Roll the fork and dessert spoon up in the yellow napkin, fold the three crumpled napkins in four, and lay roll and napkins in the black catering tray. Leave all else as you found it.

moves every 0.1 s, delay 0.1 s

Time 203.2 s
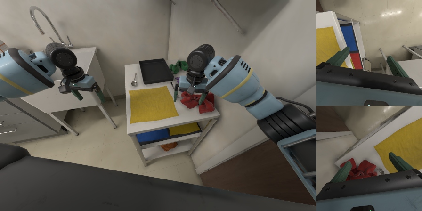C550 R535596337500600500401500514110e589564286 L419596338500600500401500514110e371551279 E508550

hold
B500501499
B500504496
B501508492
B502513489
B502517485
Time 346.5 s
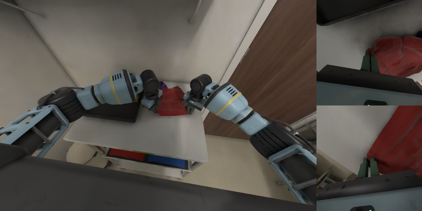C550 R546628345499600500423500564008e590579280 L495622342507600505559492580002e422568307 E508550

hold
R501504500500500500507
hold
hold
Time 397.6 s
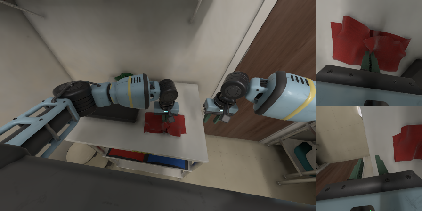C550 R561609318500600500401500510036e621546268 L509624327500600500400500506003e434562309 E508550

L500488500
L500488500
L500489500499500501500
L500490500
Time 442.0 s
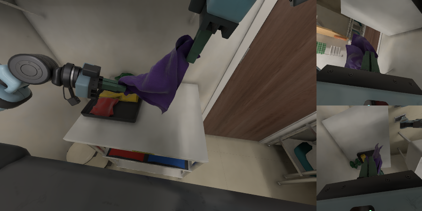C550 R519530312482596520480517403002e593481257 L471562321586547520477500597002e362549266 E508550

hold
hold
hold
hold
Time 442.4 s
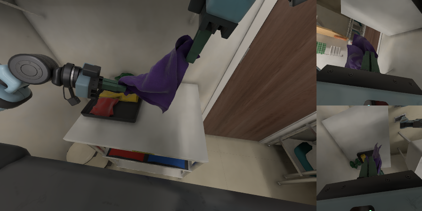C550 R518531312482596520480517403002e593481257 L471562321586547520477500597002e362549266 E508550

hold
hold
hold
hold
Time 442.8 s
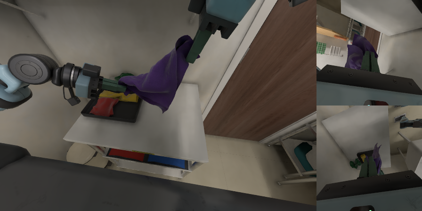C550 R518531312482596520480517403002e593481257 L471562321586547520477500597002e362549266 E508550

L499500500500500500510
L498499500500500500520
L497498500
L496498500500500500521
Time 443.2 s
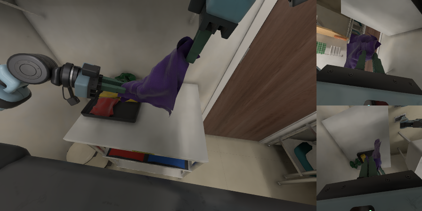C550 R518531312482596520480517403002e593481257 L471562321586547520477500597019e362549266 E508550

L497498499
L498500498500499499505
L499503497501498497500
L499506497501498496500
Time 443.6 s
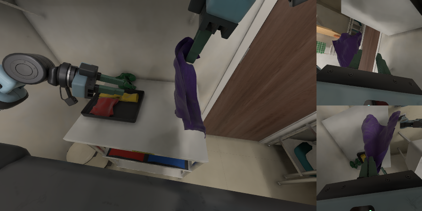C550 R518531312482596520480517403002e593481257 L470561320586546521476500597041e361548264 E508550

L500510495501497495500
L500516493501497495503
L500521491502497495500
L501524490502497495500
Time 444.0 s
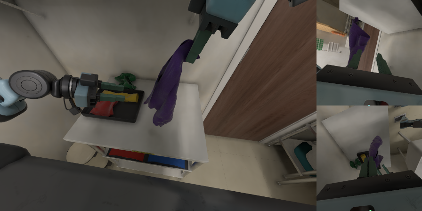C550 R518531312482596520480517403002e593481257 L470567318588539526472500596044e359548259 E508550

L502524490501497495500
L502524491501497496500
L502520493501498497500
L501514495501499498500
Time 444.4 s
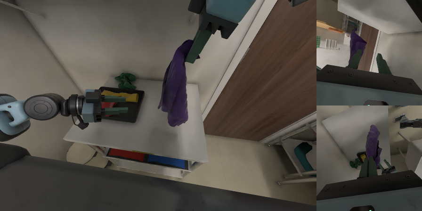C550 R518531312482596520480517403002e593481257 L471577314590532530468500595044e358550255 E508550

L500507497
hold
hold
hold
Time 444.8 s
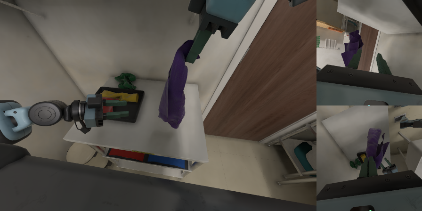C550 R518531312482596520480517403002e593481257 L471580313590531531467500594044e357550254 E508550

L500500500
hold
hold
hold
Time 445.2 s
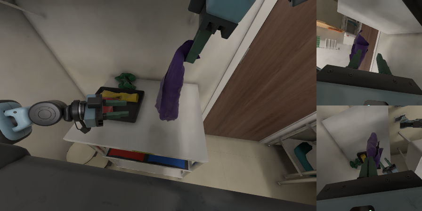C550 R518531312482596520480517403002e593481257 L471580313590531531467500594044e357550254 E508550

hold
hold
hold
hold
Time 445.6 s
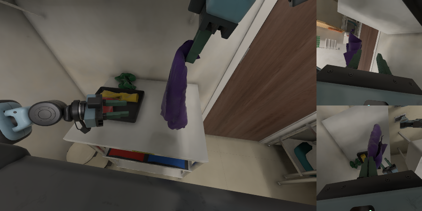C550 R518531312482596520480517403002e593481257 L471580313590531531467500594044e357550254 E508550

hold
hold
hold
hold
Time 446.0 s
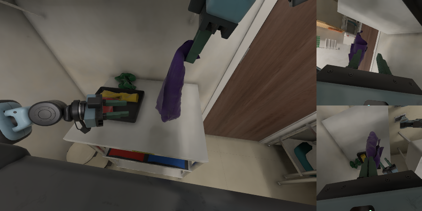C550 R518531312482596520480517403002e593481257 L471580313590531531467500594044e357550254 E508550

hold
hold
hold
hold
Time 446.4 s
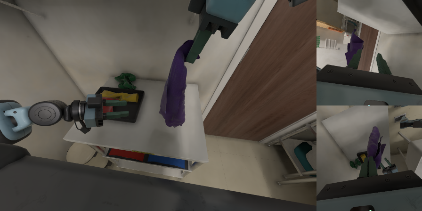C550 R518531312482596520480517403002e593481257 L471580313590531531467500594044e357550254 E508550

hold
hold
hold
hold
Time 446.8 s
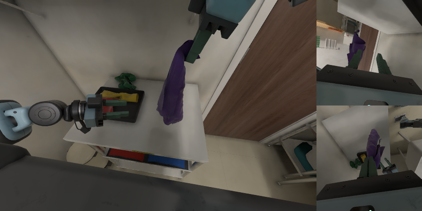C550 R518531312482596520480517403002e593481257 L471580313590531531467500594044e357550254 E508550

hold
hold
hold
hold
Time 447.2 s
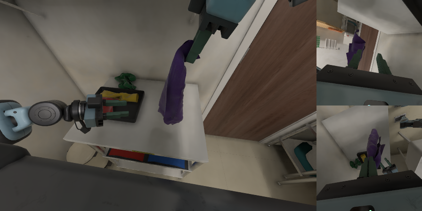C550 R518531312482596520480517403002e593481257 L471580313590531531467500594044e357550254 E508550

hold
hold
hold
hold
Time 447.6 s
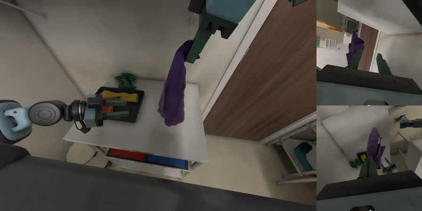C550 R518531312482596520480517403002e593481257 L471580313590531531467500594044e357550254 E508550

hold
hold
hold
hold
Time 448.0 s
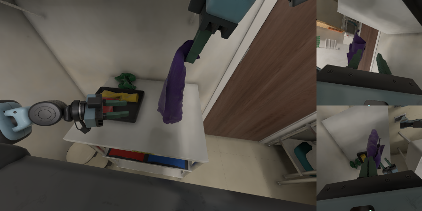C550 R518531312482596520480517403002e593481257 L471580313590531531467500594044e357550254 E508550

hold
hold
hold
hold
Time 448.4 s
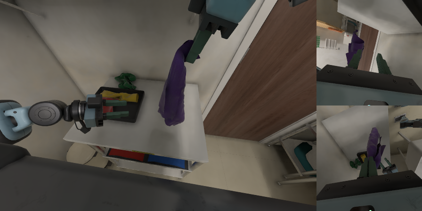C550 R518531312482596520480517403002e593481257 L471580313590531531467500594044e357550254 E508550

hold
hold
hold
hold
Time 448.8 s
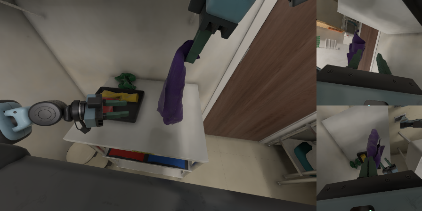C550 R518531312482596520480517403002e593481257 L471580313590531531467500594044e357550254 E508550

hold
hold
hold
hold
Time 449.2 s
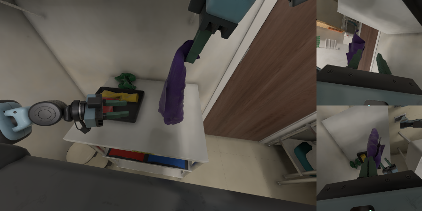C550 R518531312482596520480517403002e593481257 L471580313590531531467500594044e357550254 E508550

hold
hold
hold
hold
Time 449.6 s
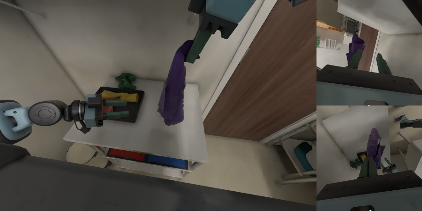C550 R518531312482596520480517403002e593481257 L471580313590531531467500594044e357550254 E508550

hold
hold
hold
hold
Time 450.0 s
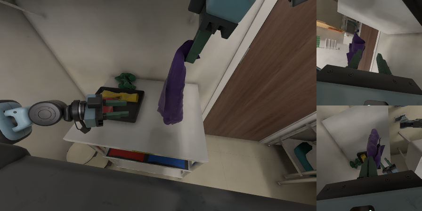C550 R518531312482596520480517403002e593481257 L471580313590531531467500594044e357550254 E508550

hold
hold
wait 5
R500500500500501500500 L501499500
R500500500500503500500e502505505 L502499500
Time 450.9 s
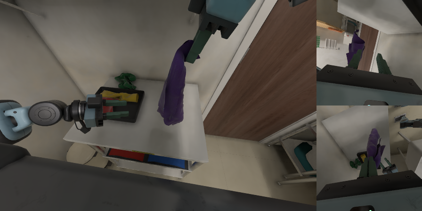C550 R518531312482596520480517403002e593481257 L471579313590531531467500594044e357550254 E508550

Re505512511 L502499500
R501501501e507517516
Re507520518
Re506521518
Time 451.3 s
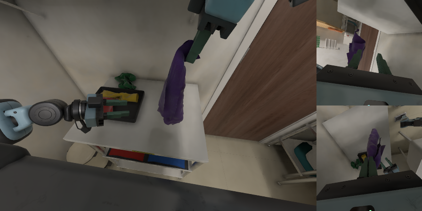C550 R519531312483596521477517404002e595486261 L471579313590531531467500594044e358551255 E508550

Re504522518
Re503522517
Re501522517
R500500500500501499500e499520516
